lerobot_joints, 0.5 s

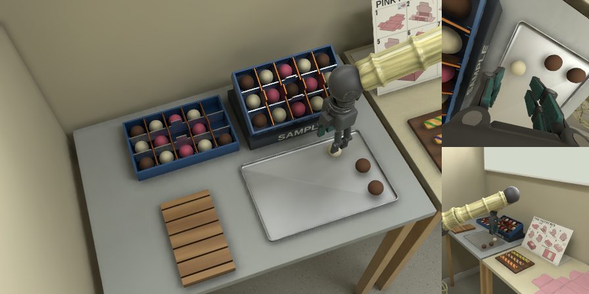R joints 132 54 34 118 -77 -62 157, 637 -324 960, 1 1 -100, -95 30 0, 52. Torso joints 663. Base. Camera 289 387 2100, 41 -35 -84, -72 -69 -6
{"j1.pos": 132.1, "j2.pos": 53.7, "j3.pos": 34.2, "j4.pos": 118.4, "j5.pos": -76.9, "j6.pos": -62.1, "j7.pos": 157.1, "grip.pos": 46, "t1.pos": 662.9, "forward.pos": 0.0, "left.pos": 0.0, "turn_left.pos": 0.0}

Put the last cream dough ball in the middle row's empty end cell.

{"j1.pos": 129.4, "j2.pos": 52.9, "j3.pos": 32.9, "j4.pos": 118.2, "j5.pos": -79.2, "j6.pos": -59.2, "j7.pos": 158.0, "grip.pos": 46, "t1.pos": 662.9, "forward.pos": -0.1, "left.pos": 0.0, "turn_left.pos": 0.0}
